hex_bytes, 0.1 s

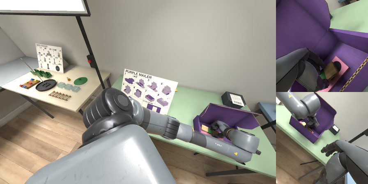R 599 499 -94, 0 100 0, 25 0 97, 96, tips 17 -10 123, 29 104 124, 6 104 125, -18 103 121. L 512 630 239, -14 98 12, -47 5 -88, 25, tips 16 -25 124, 26 -71 125, 6 -61 123, -14 -43 56. Base. Head 62 46. Camera 671, 0 72 70, 100 0 0

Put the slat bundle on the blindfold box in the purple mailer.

80080080080080080001780080080080080080080080080080080080080080080080080080091F7FF84B7FF80E7B87F380077D8047FE81B833800800800800800
